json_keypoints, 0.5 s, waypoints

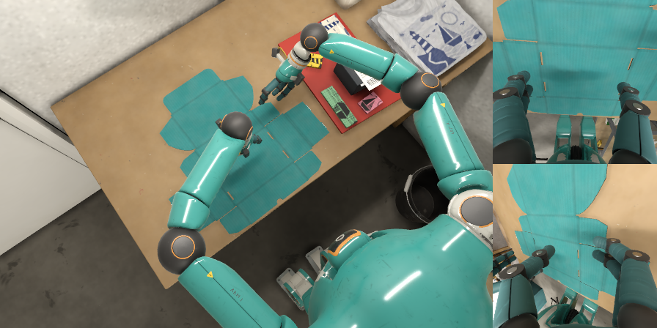R 619 -152 100, 0 53 -85, 1 -85 -53, 57, tips 0 -39 146, 12 35 147, -12 35 147. L 529 42 107, 0 0 -100, 1 -100 0, 126, tips 0 75 145, 12 -74 147, -12 -74 147. Base. Camera 289 199 1112, 20 -15 -97, -61 -79 0
{"right": {"points": [619.0, -215.7, 201.2, 619.2, -119.0, 120.4, 619.7, -184.1, 79.2], "thumb": [0.0, -39.3, 145.5], "index": [11.5, 34.9, 146.5], "middle": [-11.5, 34.9, 146.5]}, "left": {"points": [529.4, 41.4, 226.8, 529.7, -31.4, 106.7, 528.6, 114.7, 106.9], "thumb": [0.0, 75.1, 145.4], "index": [11.5, -74.0, 146.6], "middle": [-11.5, -74.0, 146.6]}, "base": [0.0, 0.0, 0.000]}

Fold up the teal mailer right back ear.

{"right": {"points": [616.8, -215.7, 196.2, 617.6, -116.5, 116.7, 617.8, -187.9, 72.2], "thumb": [0.0, -41.3, 145.5], "index": [11.5, 40.0, 146.4], "middle": [-11.5, 40.0, 146.4]}, "left": {"points": [527.9, 38.7, 212.9, 528.5, -34.3, 92.9, 527.2, 111.8, 92.9]}, "base": [0.0, -0.1, 0.000]}
